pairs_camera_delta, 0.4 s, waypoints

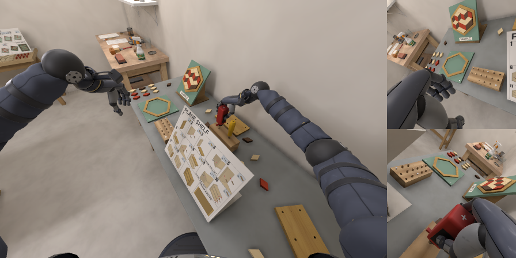R 163 -74 741, -11 69 72, -71 -56 42, 33, tips 27 29 123, 19 78 125, 3 75 125, -12 63 120, -28 71 109. L -267 -83 527, 0 68 73, -10 73 -68, 42, tips 15 -18 124, 21 -75 125, 4 -75 125, -13 -75 122, -28 -77 109. Base. Head 0 47. Camera 672, 0 -68 -73

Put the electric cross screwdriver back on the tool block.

R: position x=+1 y=+4 z=+1 rotation rx=-0.6 ry=+0.2 rz=-0.3 grip=-7 thumb thumb_x=+0 thumb_y=-1 thumb_z=+0 index index_x=+0 index_y=+1 index_z=+0 middle middle_x=+0 middle_y=+1 middle_z=+0 ring ring_x=+0 ring_y=+0 ring_z=+0 little little_x=+0 little_y=+1 little_z=+0 | L: position x=+1 y=+0 z=+0 grip=-1 thumb thumb_x=+0 thumb_y=+0 thumb_z=+0 middle middle_x=+0 middle_y=+0 middle_z=+0 ring ring_x=+0 ring_y=+0 ring_z=+0 little little_x=+0 little_y=+0 little_z=+0 | base forward=+0 left=+0 turn_left=+0.0
